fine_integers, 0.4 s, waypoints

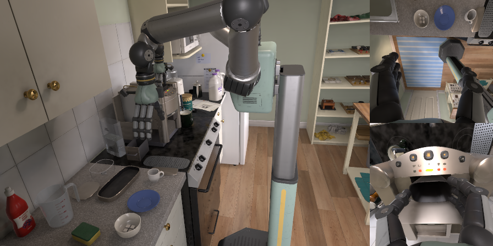R 633 -251 375, 5 -5 -100, 0 100 -5, 83, tips 0 -53 145, 23 41 147, 0 48 146, -23 44 147. L 330 460 447, 0 0 -100, 0 -100 0, 126, tips 0 76 145, 23 -74 147, 0 -74 147, -23 -74 147. Base. Camera -60 1142 790, 34 -85 -41, -94 -34 -9
63293,-25059,37513,40,30876,-849,8299,0,-5289,14533,2303,4091,14667,0,4780,14640,-2303,4393,14663,32996,46038,44722,-31411,7,38,12610,0,7574,14486,2303,-7408,14653,0,-7408,14653,-2303,-7408,14653,0,0,0

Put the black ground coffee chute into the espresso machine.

63344,-25044,37024,41,30878,-845,6821,0,-4023,14540,2303,3629,14640,0,3869,14633,-2303,3712,14643,33076,46033,44705,-31429,11,18,12610,0,7573,14486,2303,-7409,14653,0,-7409,14652,-2303,-7410,14652,-15,-29,4
